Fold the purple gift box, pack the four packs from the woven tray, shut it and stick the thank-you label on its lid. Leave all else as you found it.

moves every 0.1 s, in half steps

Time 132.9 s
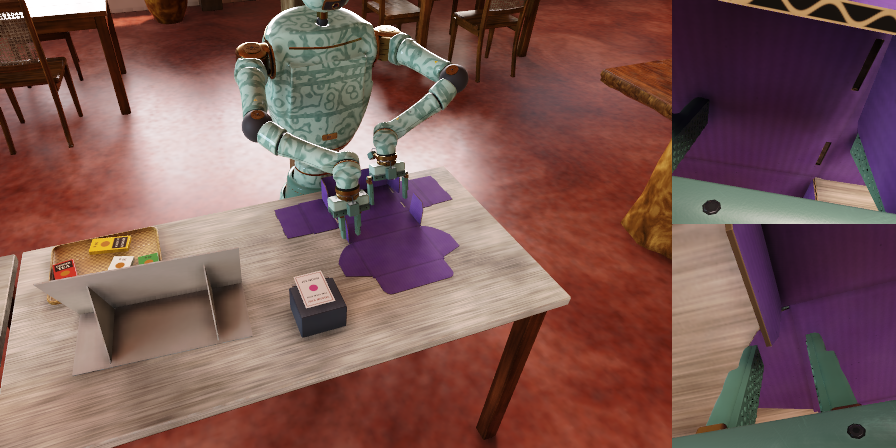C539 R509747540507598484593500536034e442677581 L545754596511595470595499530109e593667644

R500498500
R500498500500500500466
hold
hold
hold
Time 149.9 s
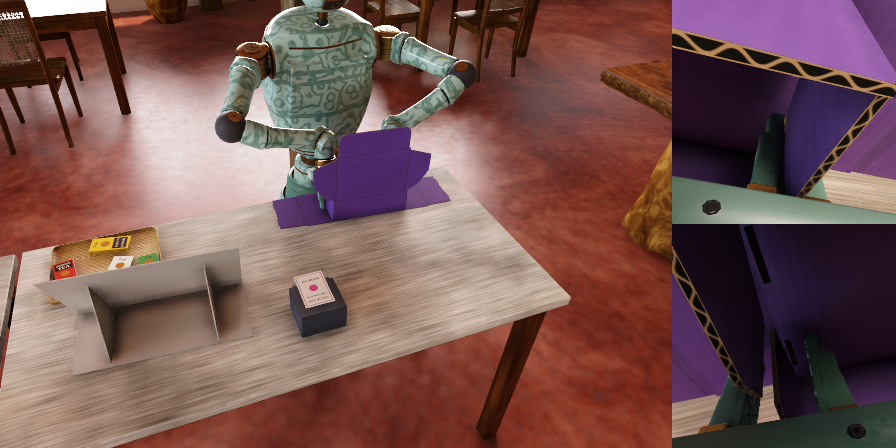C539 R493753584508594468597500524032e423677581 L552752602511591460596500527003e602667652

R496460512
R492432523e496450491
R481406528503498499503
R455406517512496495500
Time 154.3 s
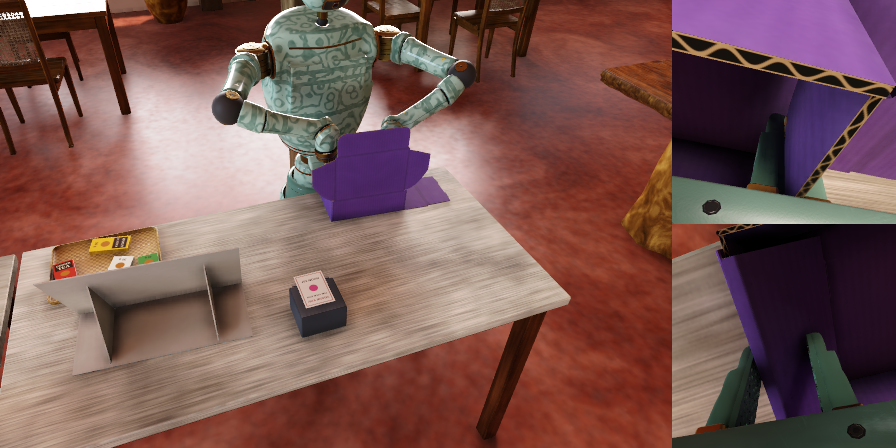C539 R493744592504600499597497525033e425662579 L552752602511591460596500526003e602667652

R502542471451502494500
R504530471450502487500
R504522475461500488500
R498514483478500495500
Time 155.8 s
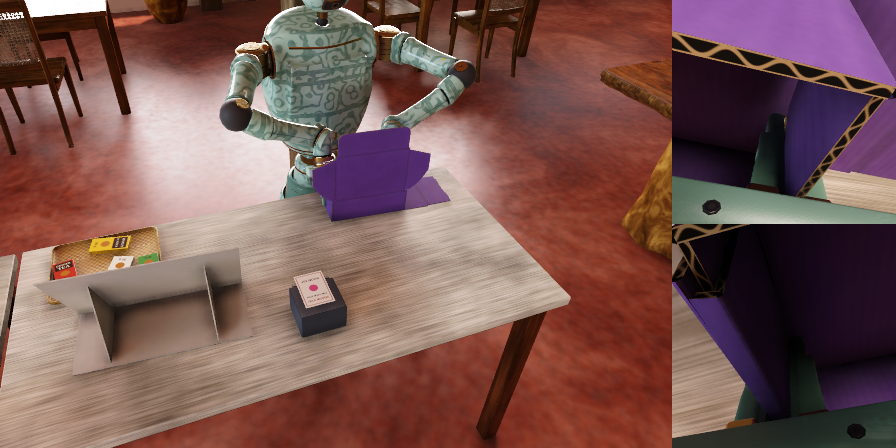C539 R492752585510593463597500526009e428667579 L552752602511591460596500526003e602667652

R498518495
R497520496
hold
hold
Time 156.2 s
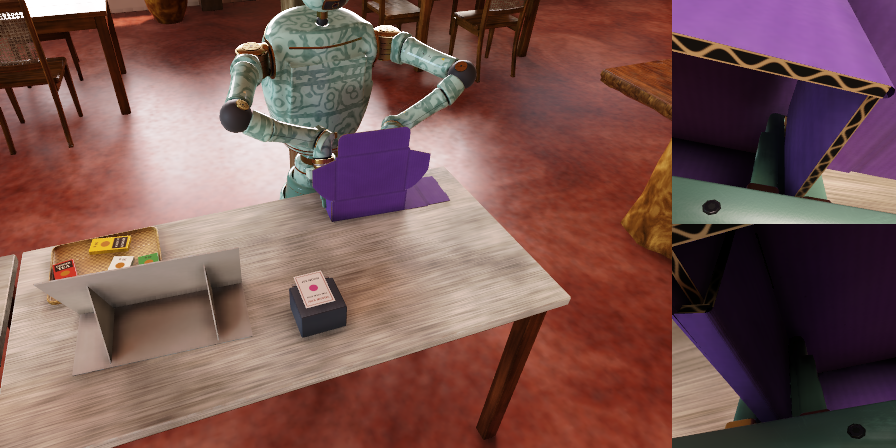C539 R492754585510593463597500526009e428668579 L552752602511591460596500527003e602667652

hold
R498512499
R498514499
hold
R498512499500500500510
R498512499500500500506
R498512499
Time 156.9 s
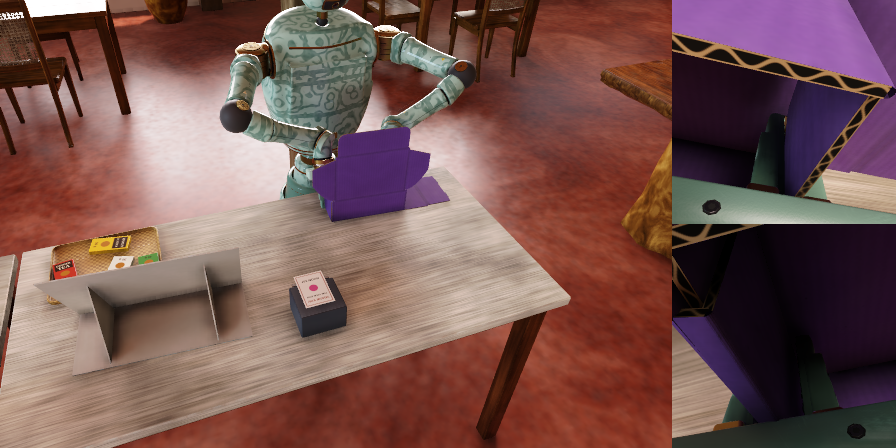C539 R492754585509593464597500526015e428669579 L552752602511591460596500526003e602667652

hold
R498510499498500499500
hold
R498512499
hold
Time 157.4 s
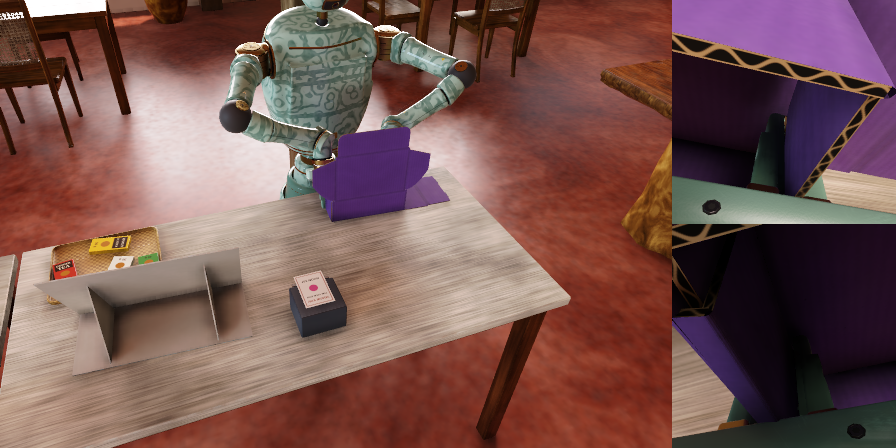C539 R492754585510593465597500526015e428669579 L552752602511591460596500526003e602667652

hold
L500508500
R497512496 L500510500
R497514496
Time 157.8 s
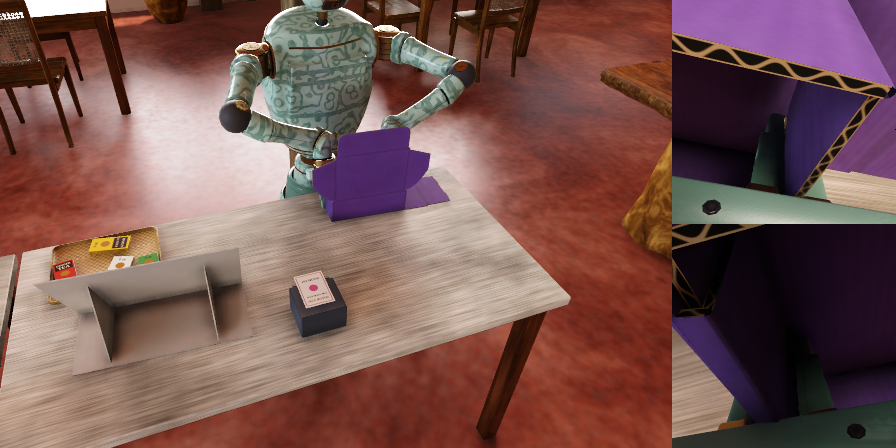C539 R492754585510593465597500526015e428669579 L552752602511591460596500526003e602667652

hold
R497514496
hold
hold
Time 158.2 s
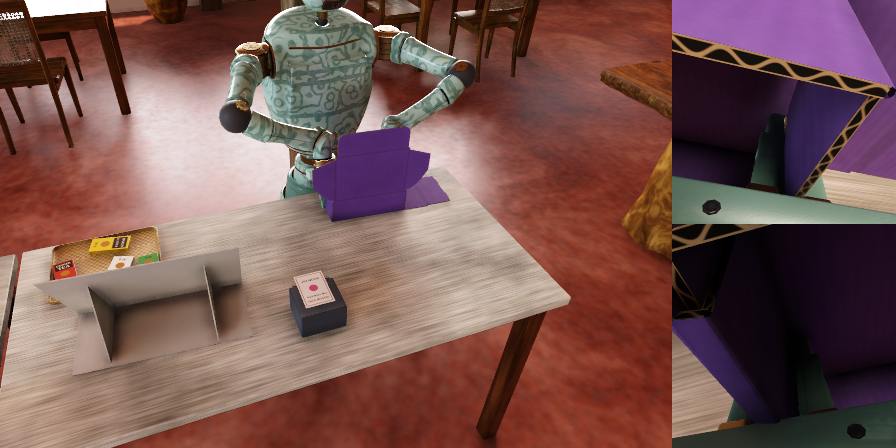C539 R492754585510593465597500526015e428669579 L552752602511591460596500526003e602667652

hold
hold
R497516496 L500508500
R497518496
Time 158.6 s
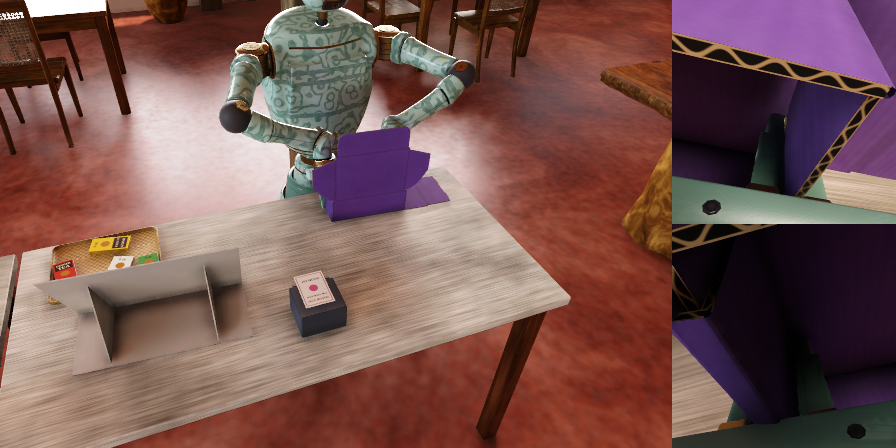C539 R492755585510593465597500526015e428669579 L552752602511591460596500526003e602667652

L500506500
hold
hold
R496516495494500503518
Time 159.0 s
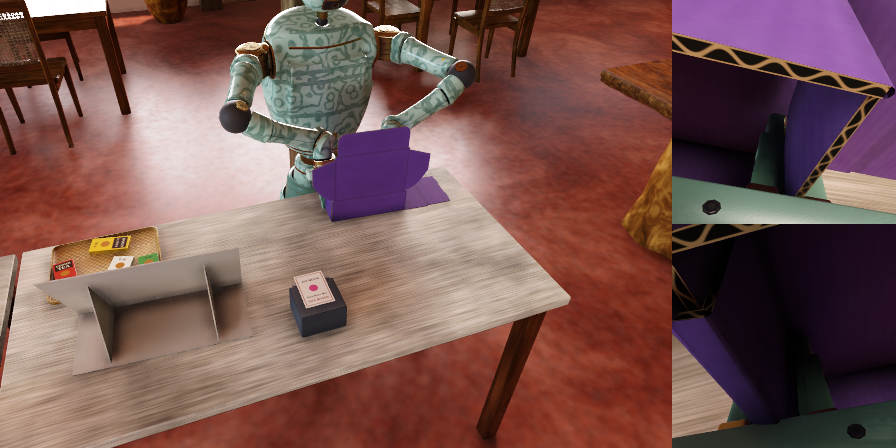C539 R492755585509593465597500526015e428669579 L552752602511591460596500526003e602667652

R491514495494500508500
R489514494491500513500
R486512493491498518500
R485512494491498518500
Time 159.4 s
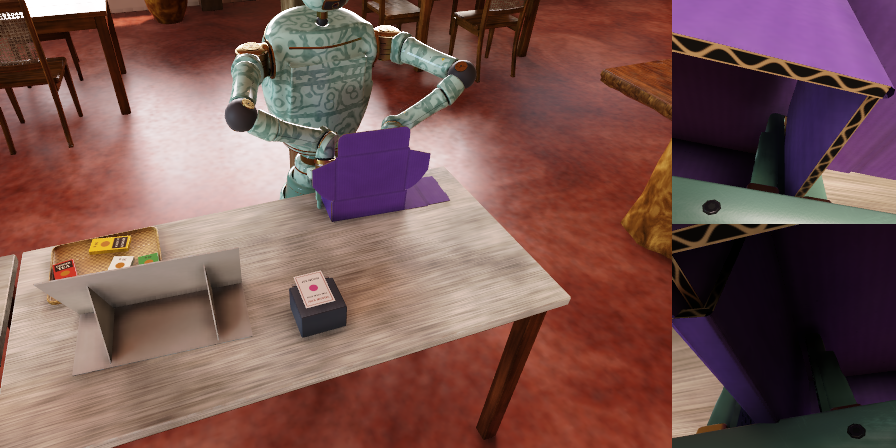C539 R490754585500593463596510526033e432668579 L552752602511591460596500527003e602667652

R488512493492500516500
R491514495
R495516497495500504500
hold
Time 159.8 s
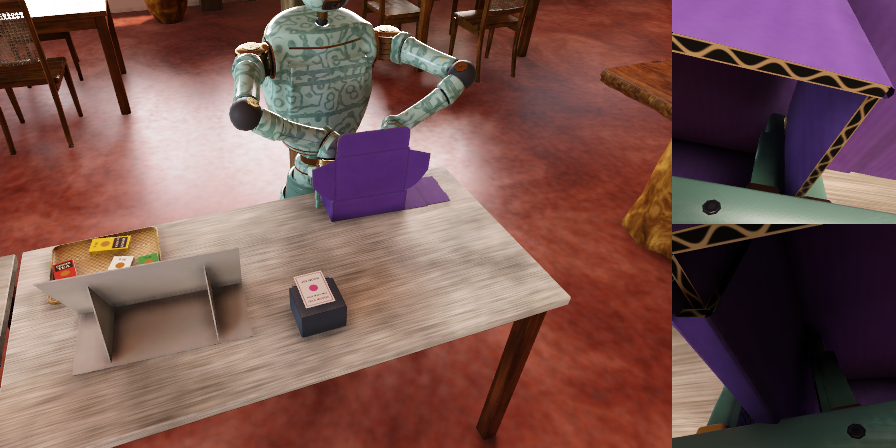C539 R489754584495592461595516526034e435667579 L552752602511591460596500526003e602667652

hold
R493514496494500506518
R489512494491500513525
R486512493490500519500
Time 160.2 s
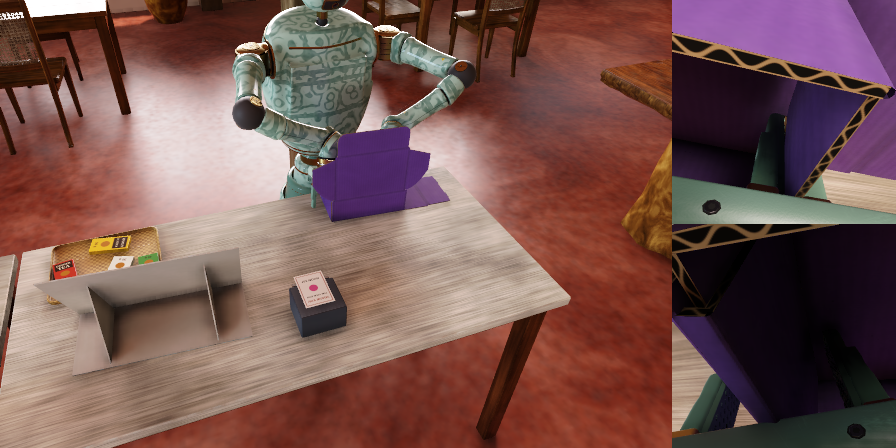C539 R489754584490591459594522526059e437666579 L552752602511591460596500527003e602667652

R485514494491500520500
R483514493491500518500
R485516494492502516500
hold
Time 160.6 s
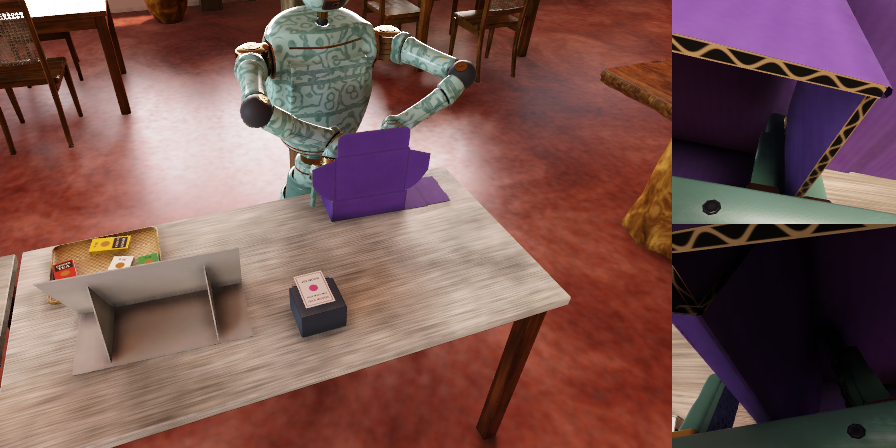C539 R488753584482588457592531525059e443665580 L552752602511591460596500527003e602667652

R487518495
hold
hold
R493514496500502496500
R500510500502502483485
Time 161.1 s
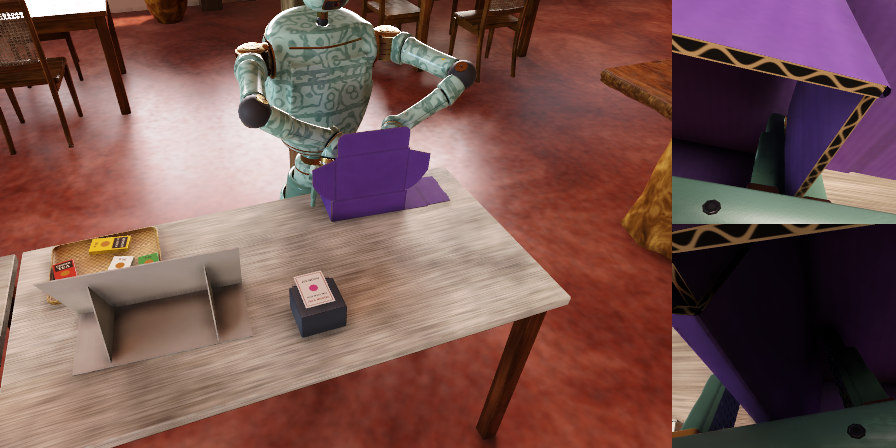C539 R488753584486590458593526525058e441665579 L552752602511591460596500527003e602667652

R508504502504500475500
R514500503505498469468
R519498503505498469500
R520498504506500472500
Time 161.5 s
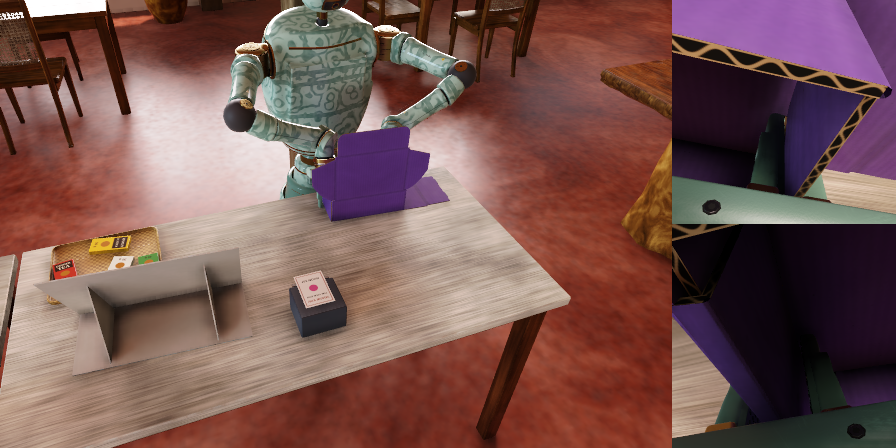C539 R491753585505593463597505526026e431668579 L552752602511591460596500526003e602667652

hold
R504500502501498494500
hold
R500500500500500500500
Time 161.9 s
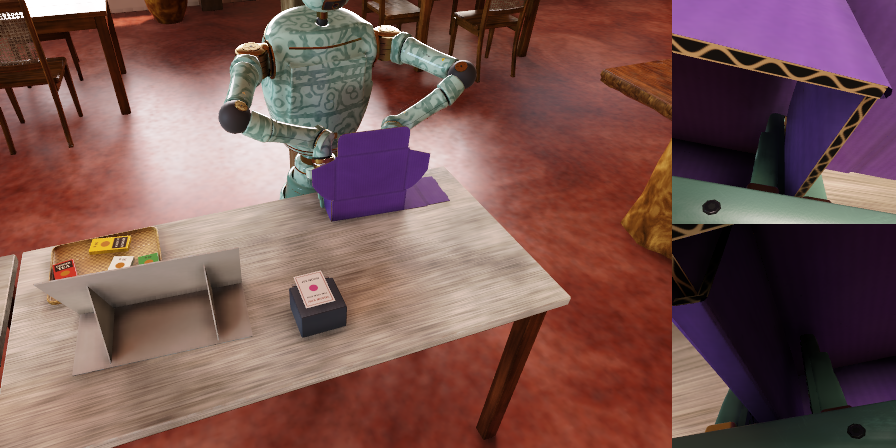C539 R492753585510593464596499526026e427669579 L552752602511591460596500526003e602667652

hold
hold
R499504502500500500482 L500506500497498501524
R497508501 L500504500
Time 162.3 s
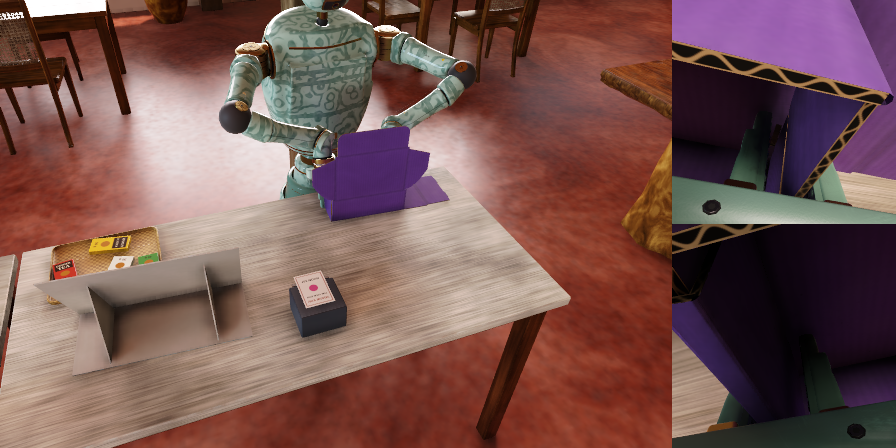C539 R492754585510593464597500526011e427669579 L552753602511591460596500527027e602668652

L499488506500500500500
L496464516
L493430530
R500504500500502500497 L494406542501500503509e519432524
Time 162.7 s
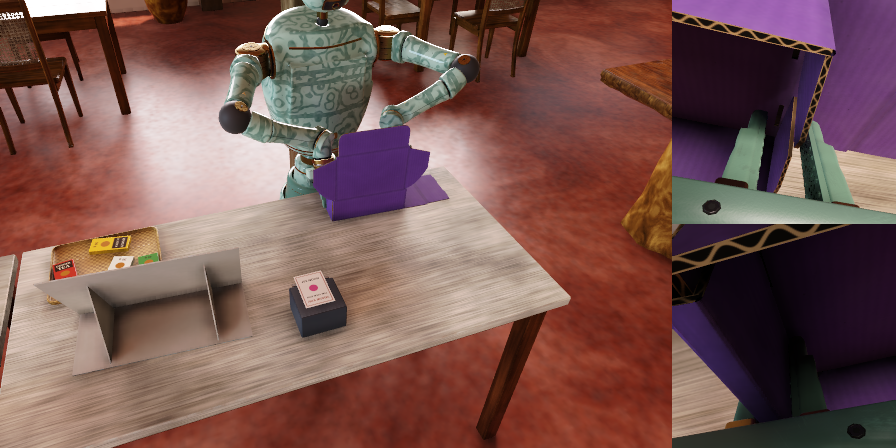C539 R492754585510593464596500526009e427669579 L551742607511591460596501527036e604663654

L519402542509502509500
L551412536516504517500
R500504500500500500500 L579430526523504526500
R500504500501500498500 L594446518526504532500
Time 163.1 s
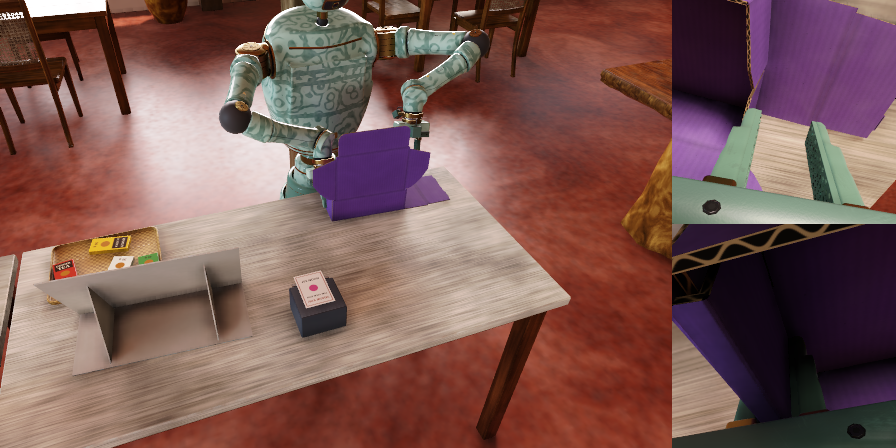C539 R492754585510593464596500527009e427669579 L563725614496596471596511525036e614650673

R498502499503500490500 L603456511527506535500
R498502499506502480500e458506503 L607464512526506536500
R496502498506502476500 L608478514520504535500
R496502500507500474500 L612496519513504534500
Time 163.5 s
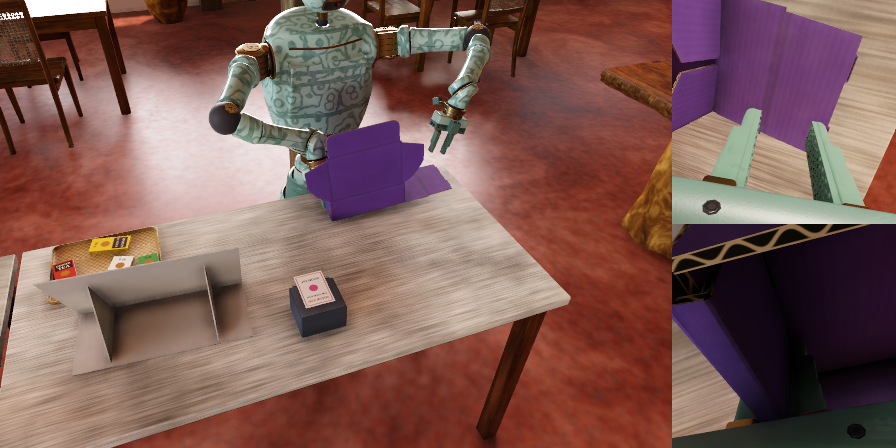C539 R492754585523592467596486526009e420670580 L586719617470595488591532525036e619651691

R496502500506500476500 L606524522505502530500
R498502499506500480500 L590548523499500524500
R498502499504500488500 L557572517497500519500
L521586507496500512495
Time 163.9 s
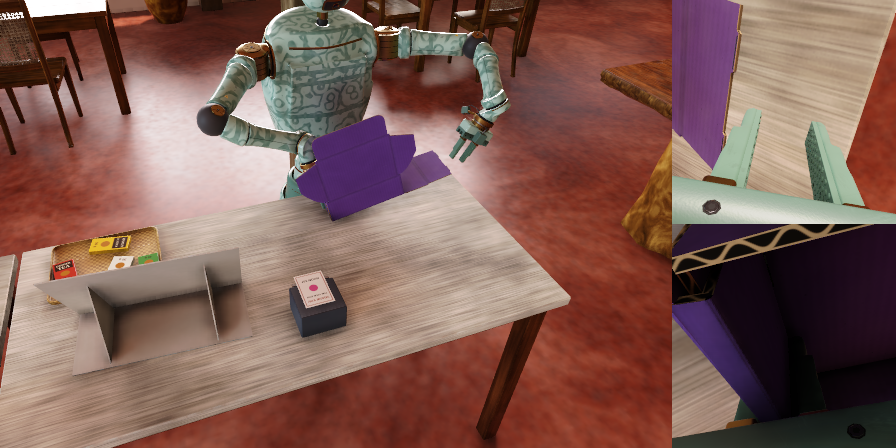C539 R492754585533589470593474526009e411673582 L602731621453588488585548523032e620659696

L486586497497500505500
L459570487499498502500
L438542481e495510470
R500502500499500502500 L425512479500500500506e495496470
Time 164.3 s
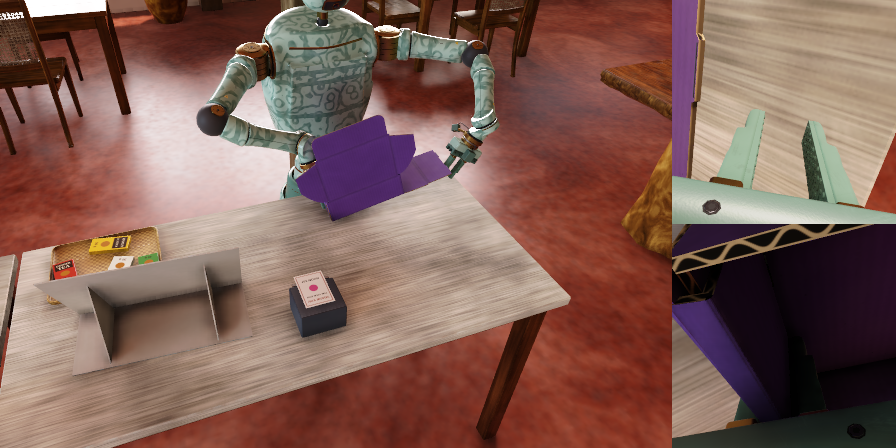C539 R492754585533589470593474526009e410673582 L592743618452587487583550523031e620665691

R500502500497500510500 L440470482
R502502501495502518500 L458442485498500499510
R502502501492502523500 L456442486499500497500
R502504501493500526500 L441456482503500495508
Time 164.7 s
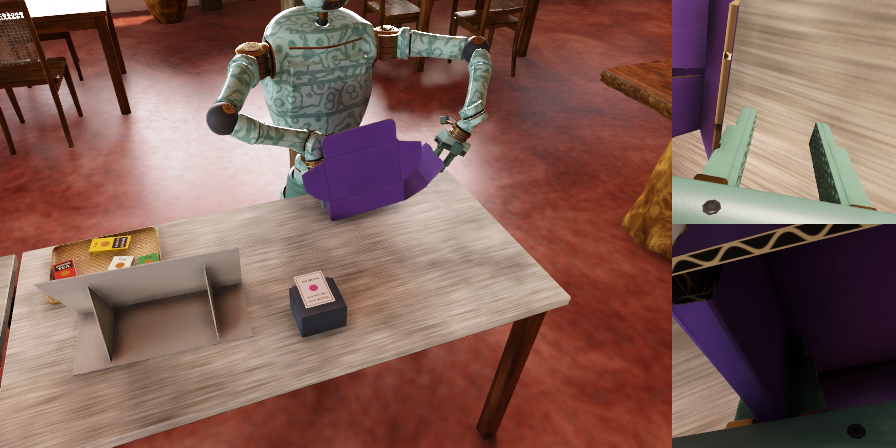C539 R492754585521592466596488526009e418671580 L581733615453587487584549523050e619660688

R502504501494500524500 L436474484501500498500
R502504501494500520500 L436484489499500506510
L432488487497500510500e493496474
L425490483497500510504e491494466
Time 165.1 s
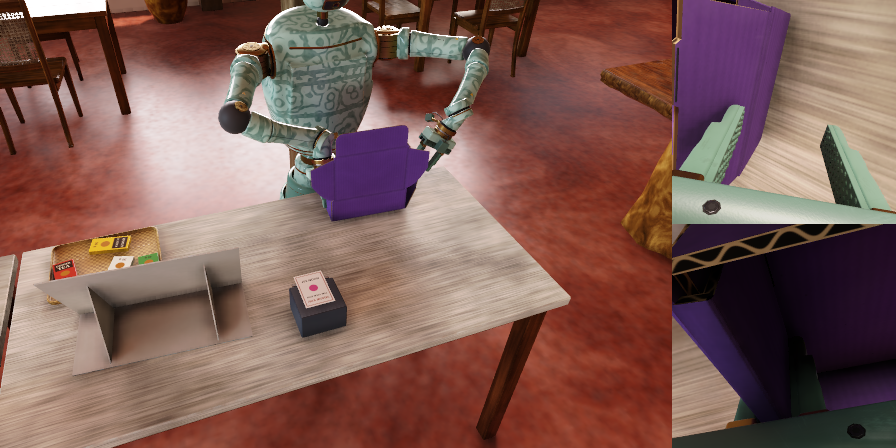C539 R492754585511593464597499526009e427669579 L567730611450586486583551523064e618658683

R499504502499500502500 L421500478498500508500
L423512479
L432522482500500500500
L441528487502500492497
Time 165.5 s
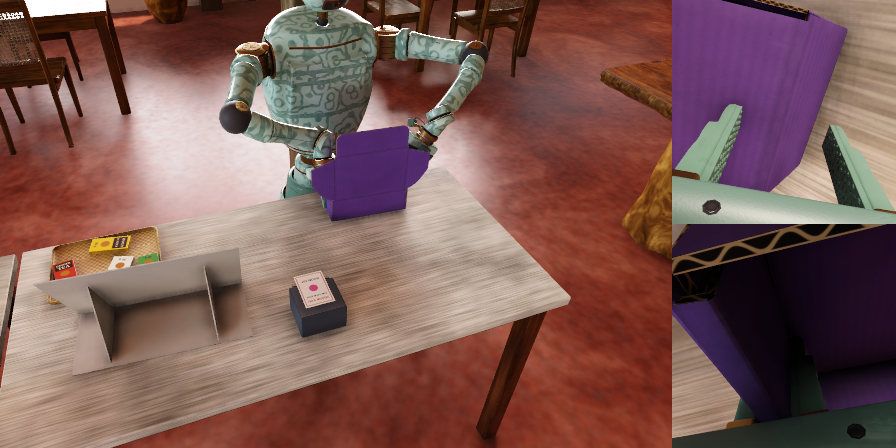C539 R492754585510593463597500526009e427669579 L553732607449585486582553523063e615659673

L455526492508502472500
L467524494514502453484
R500504500501500498500 L486528497517502443500e424434396
L500530500516500445493e422456409
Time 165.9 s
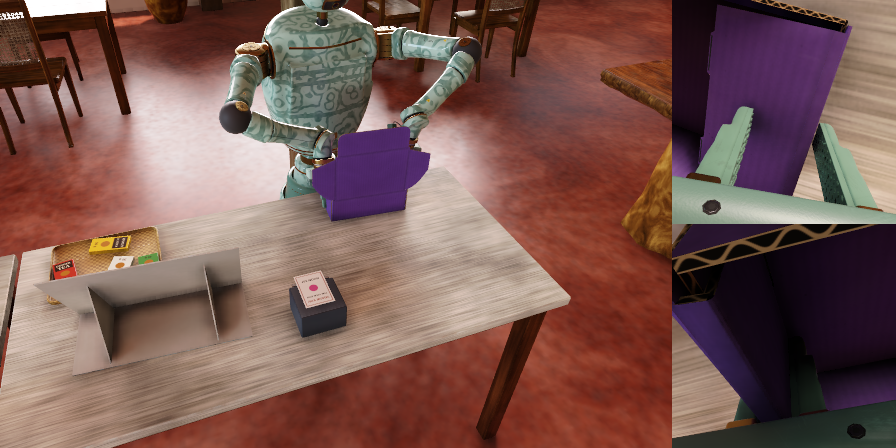C539 R492754585509593463597501526009e428669579 L547738606480598495594520526043e603650655

L508534502510500456500e442490438
R502504501 L507536499503500468492e462514460
L510540490479500475500e491534484
L510542476456500481500e513550505
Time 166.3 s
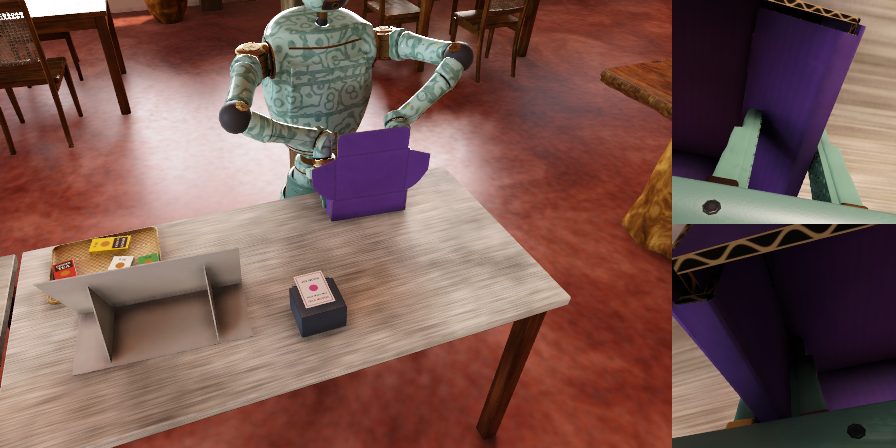C539 R492754585509593463597500526009e428669579 L548745605504599488597499526034e595650646

L509534471451500485500
L507524474458500489500
L507516486475500496500
L512512495491500500466e515526515
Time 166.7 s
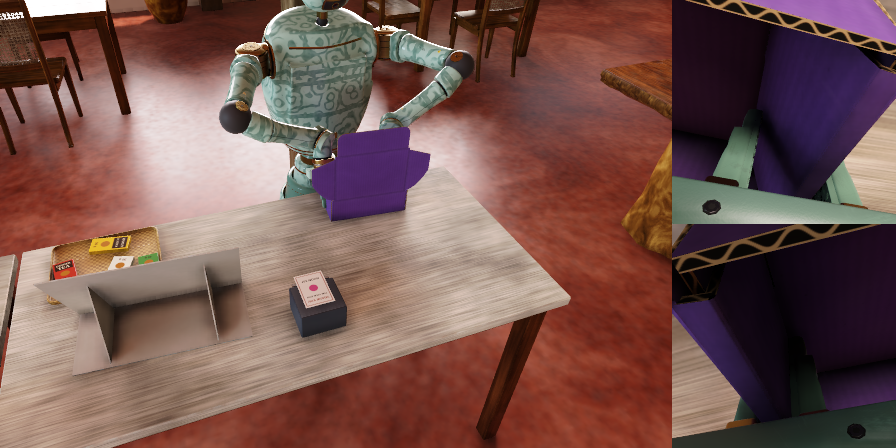C539 R492754585509593463597500526009e428669579 L549749601509593465597500526034e597657647

L514508499
L512502502
hold
L506504501500498496500
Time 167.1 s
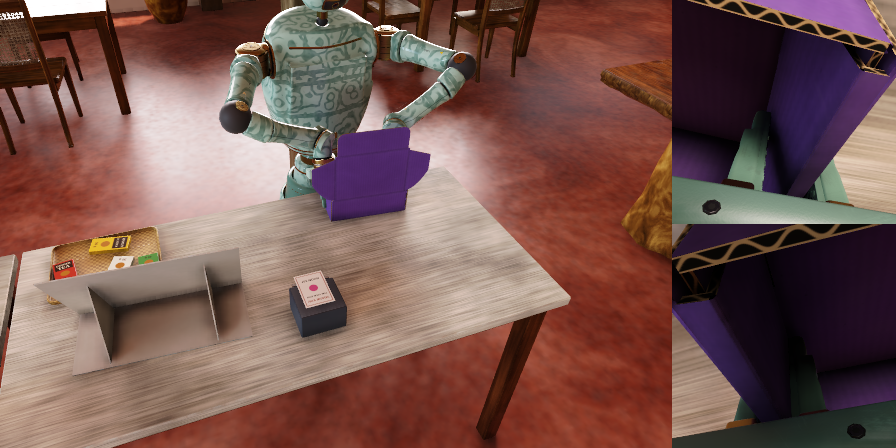C539 R492754585509593463597501526009e428669579 L551749601508593463597502526021e600660650

hold
hold
hold
hold
L503506499503500495515
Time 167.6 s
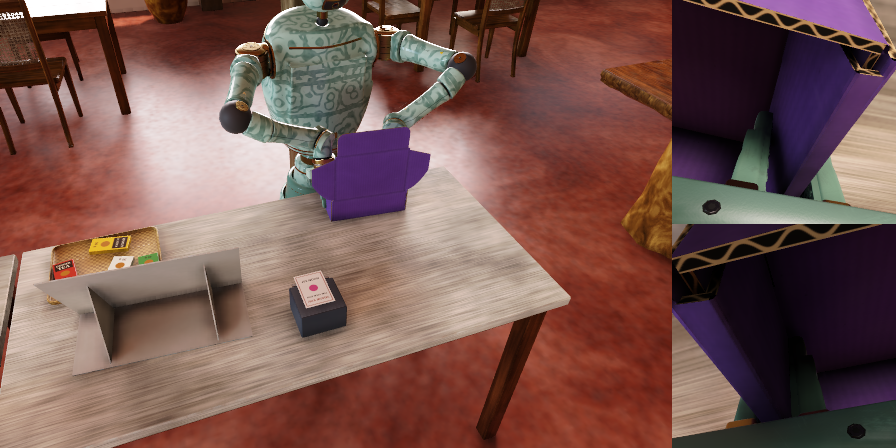C539 R492754585509593463597501526009e428669579 L551749601508593463596502526019e600660650

hold
L503504499
hold
hold
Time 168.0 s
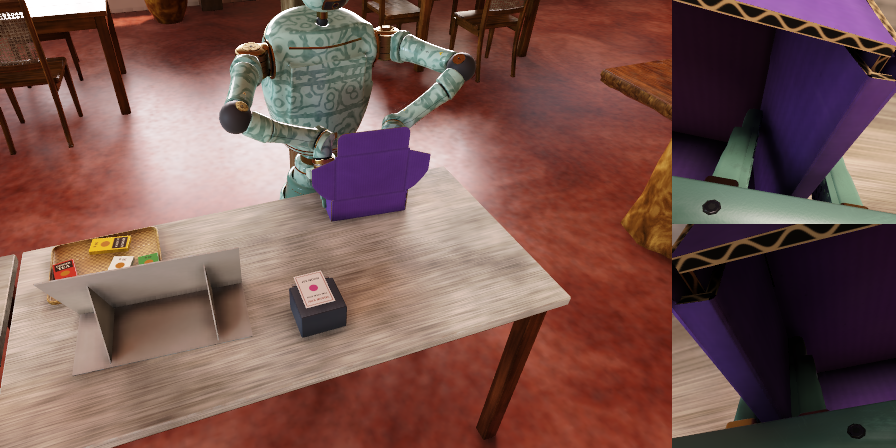C539 R492754585509593463597500526009e428669579 L551750601510593464597500526034e599660649

L503496499
hold
L502498501500500500466
hold
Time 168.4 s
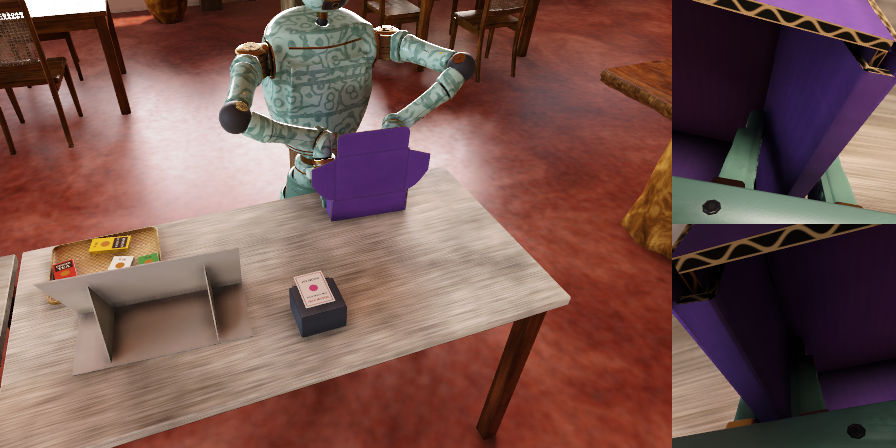C539 R492754585510593463597500526009e427669579 L551749601509593464597500526021e599659649

hold
hold
L496500500
L498498499
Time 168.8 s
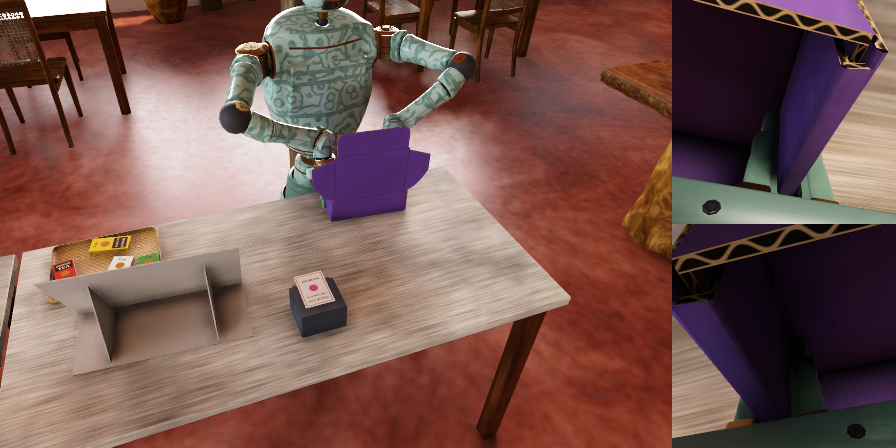C539 R492754585509593463597500526009e428669579 L552750601510593464597499526009e600659649

L500500500
hold
L498500499
L494500499
L492498498
hold
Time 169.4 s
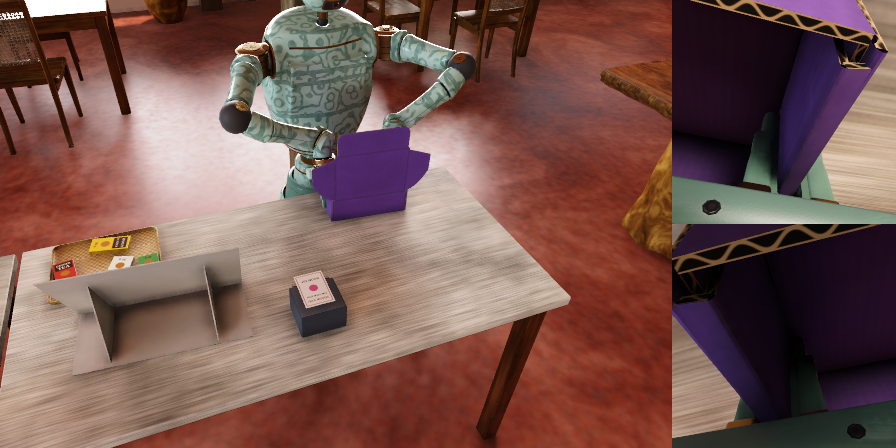C539 R492754585509593463597500526009e428669579 L552750601511593464597499526009e599659649

hold
hold
L498508499499500502509
L502516501
L502520501499500502500
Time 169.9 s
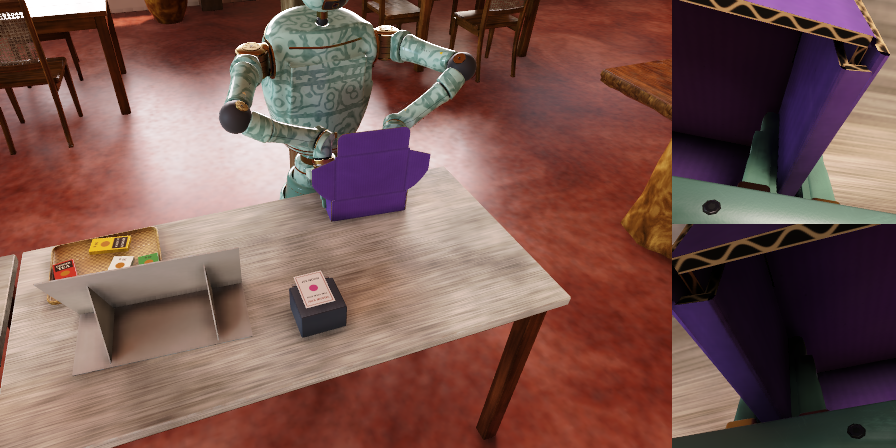C539 R492754585509593463597500526009e428669579 L552750601510593464597499526010e600660649

L502520501
hold
hold
L503510499
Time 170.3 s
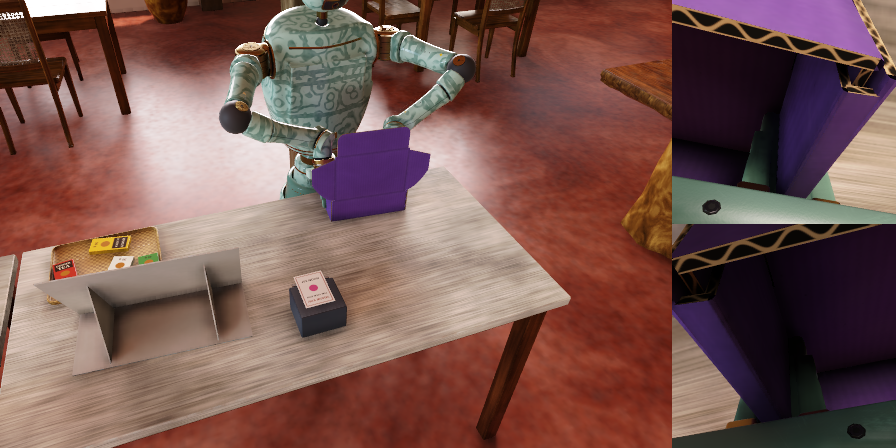C539 R492754585509593463597500526009e428669579 L552752601510593464597500526010e600661649

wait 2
L502508501
L502510501
hold
L502510501500500500510
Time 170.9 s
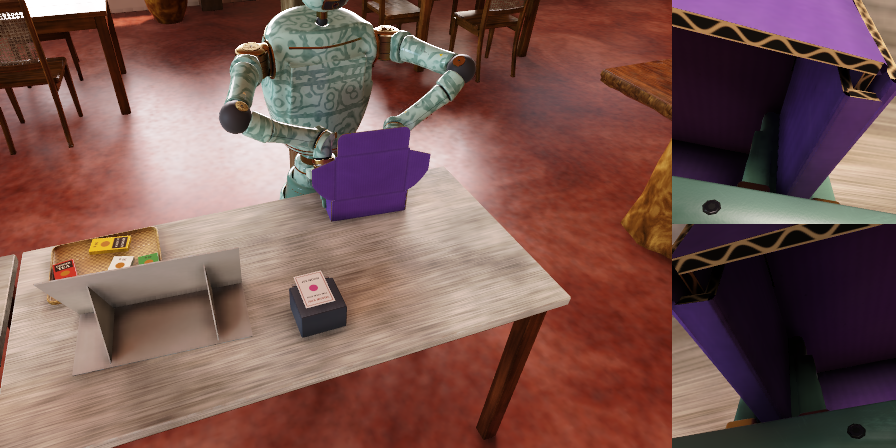C539 R492754585509593463597500526009e428669579 L552752601510593464597500526010e600662649

L502510501500500500506
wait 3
L503508499
hold
hold
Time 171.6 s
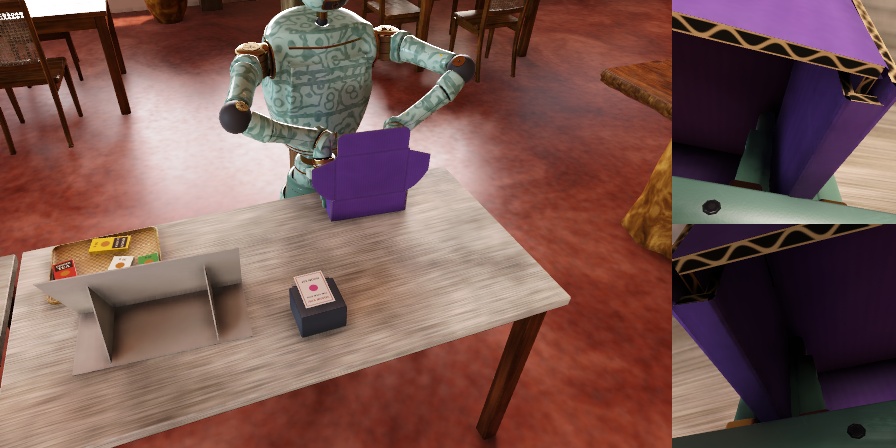C539 R492754585509593463597500526009e428669579 L552753601509593465597500526016e600662649

R502494501501500498519 L501502498498500499484
R500482504 L499496497
R497452514e493464496
R489424528500498500540e495442497
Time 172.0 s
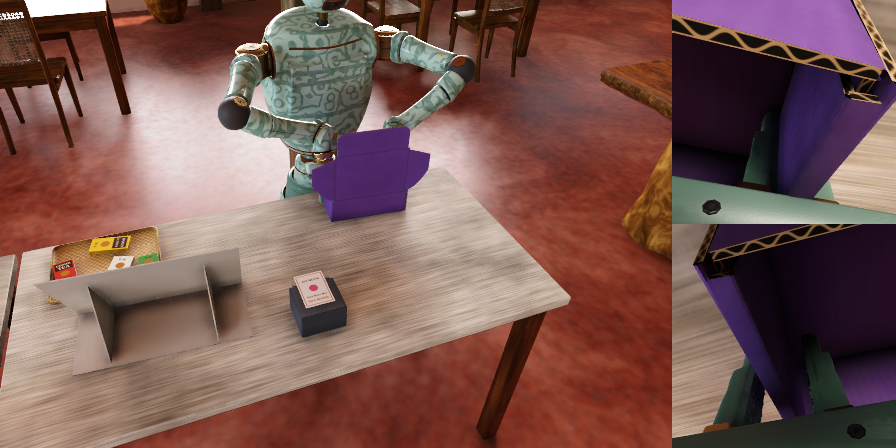C539 R492747587510593464597500526043e427666579 L552752600510593465597500526009e599662649

R482404538500496500540e488430501
R470400536501492503527e469426504 L499498502
R433434512503474506500e413450515 L499496502
R396474483507456513500e347490532 L499492502
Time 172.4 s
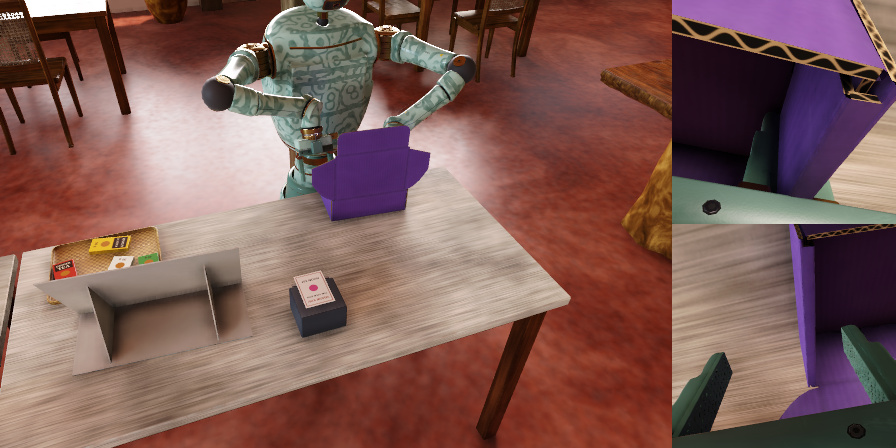C539 R481730591512594467592502539085e417652580 L553752601510593464597500526009e599661649

R378494469509446514500e322514557 L497492501
R376498468509444514500e331514580 L498492499
R378500469506444514500 L500492500
R376500466506444514500 L502490501499500502500
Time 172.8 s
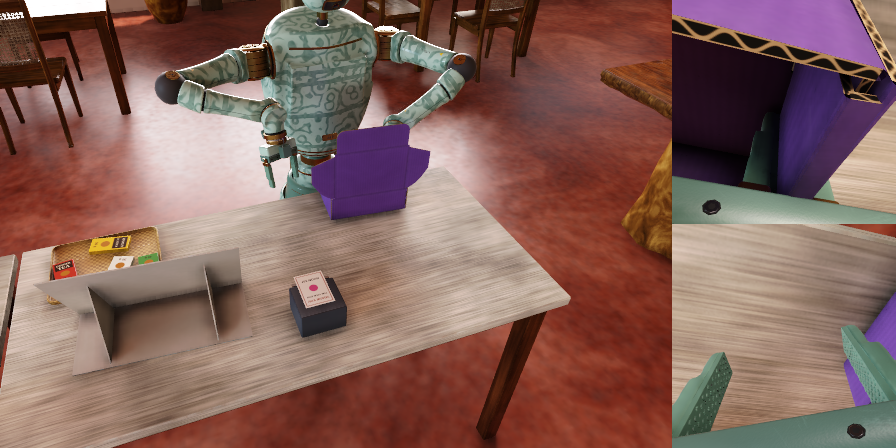C539 R455730584514597478568507573085e381655596 L552750601510593464597499526009e600660649

R374500465506446514500 L499492502
R373500467506446514500 L499494502
R373498467508446515500 L500494500
R374498465508446515500 L500492500
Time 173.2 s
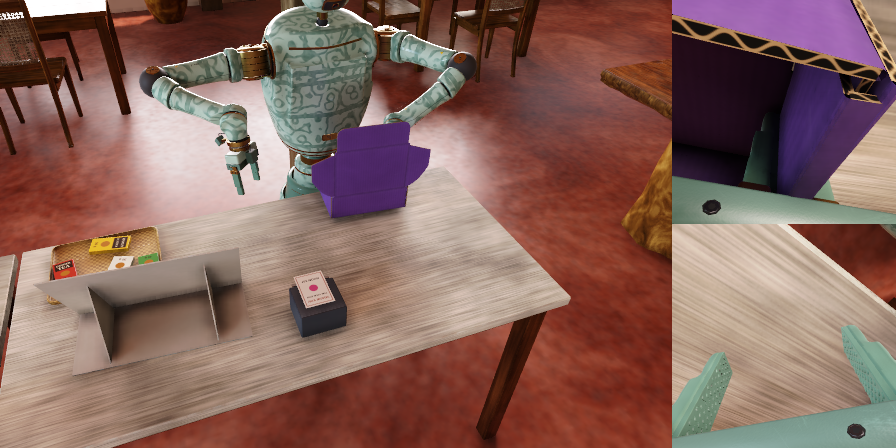C539 R427729577511599489533506594085e362661619 L552749601510593464597500526009e600660650

R374500465508444515500 L500492500
R371500466507444517500 L500492500
R369500465505444516500 L500492500
R377500467506450514500e494510524 L499492502
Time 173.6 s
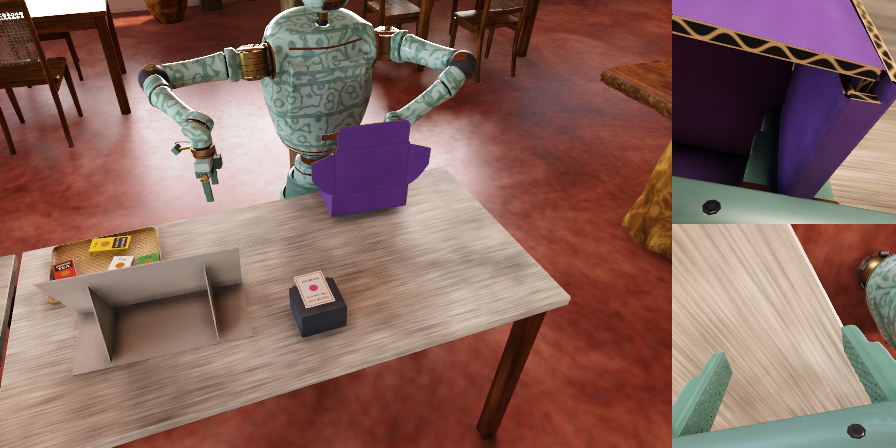C539 R400730570503600498492502600085e357664629 L552747601510593464597500526009e600658650

R423500479504468509500e497510510
R470498493 L500498500
hold
R500498500
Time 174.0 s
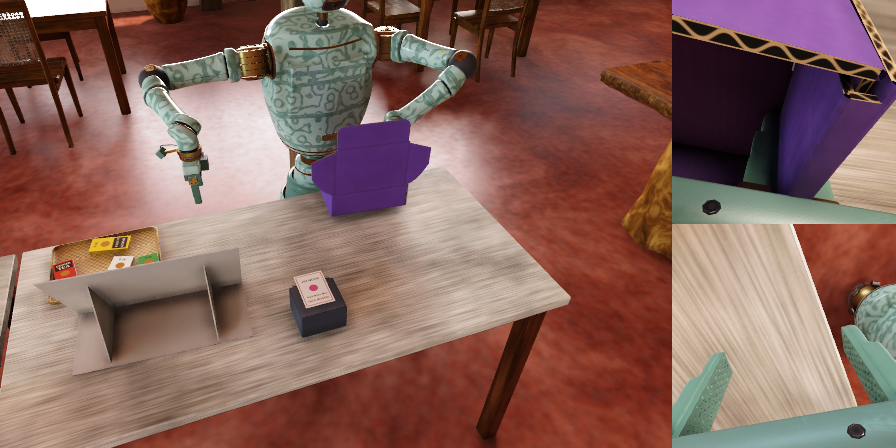C539 R394729569501600500482500598085e357665631 L552747601510593464597500526009e600658650

hold
hold
B500498500
B501491500
B502482499
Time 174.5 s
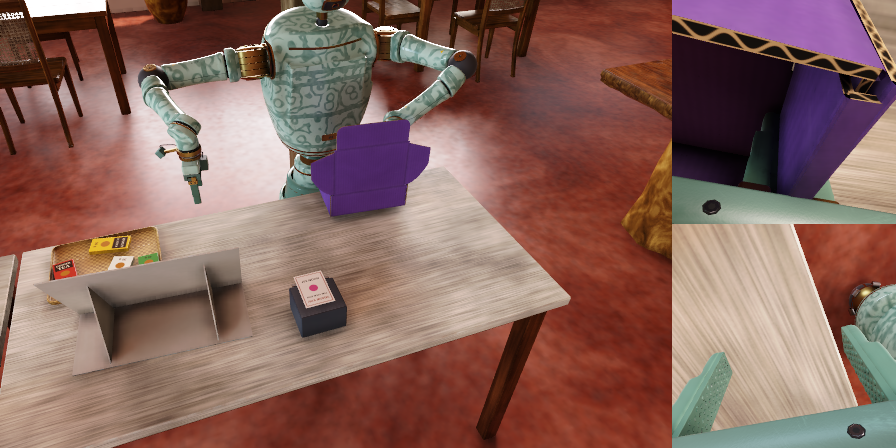C539 R393729568500600500482500598085e355665630 L551747600509593464597500526009e599658649

B503473498
B504464498
B505457498
B506451498
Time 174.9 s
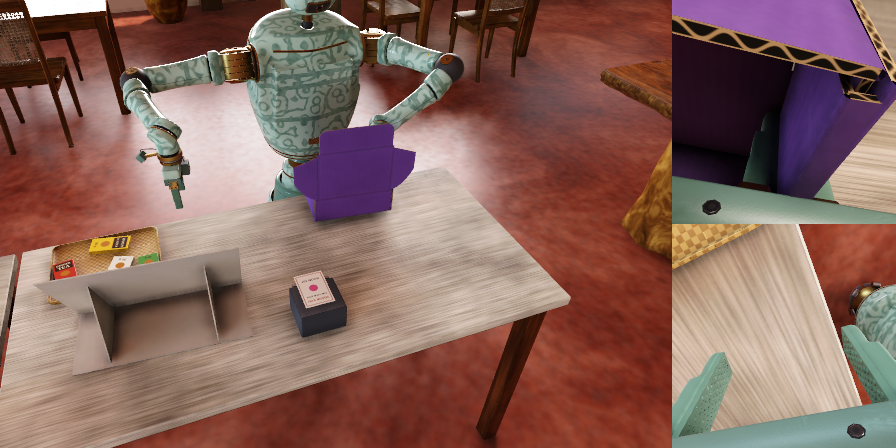C539 R379729561501600500483500599085e342665624 L537747592509593464597500525009e586658641

B506447498
B506445497
B506445497
B506445497
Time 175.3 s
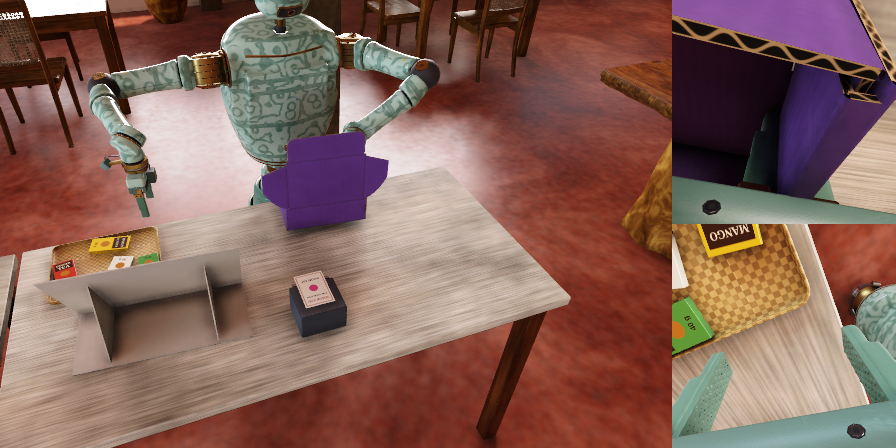C539 R357729551501600500484500599085e321665614 L516747581509593464597500524009e564658629

B505448498
B505452498
L501498503499500502500 B505459498
B504466498
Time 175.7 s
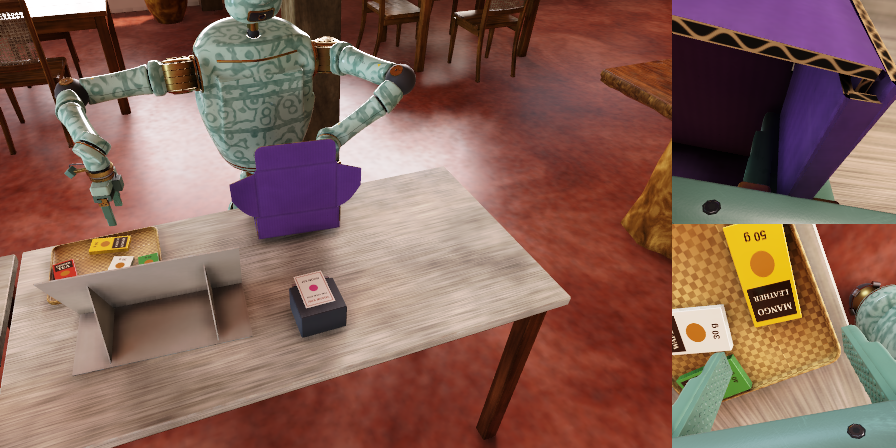C539 R337730542501600500484500599085e302665605 L496747570509593464597500524009e546658619

B503475499
B501485499
hold
hold
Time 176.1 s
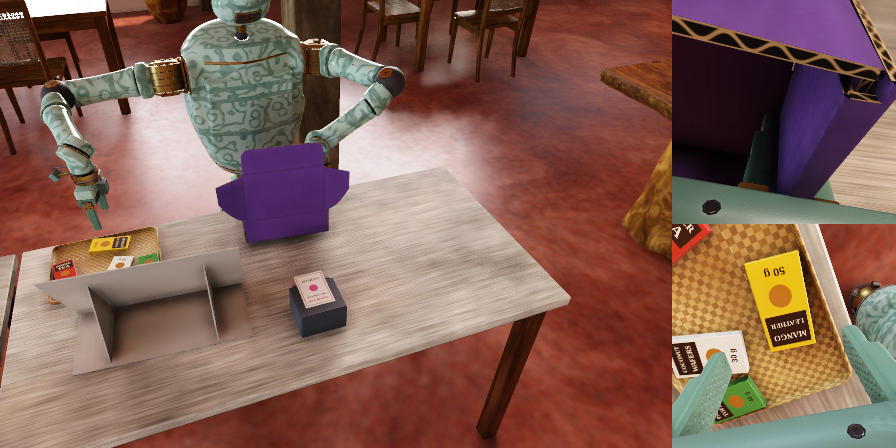C539 R330730539501600500485500599085e295665602 L490747567509593464597500523009e539658616

hold
hold
hold
hold
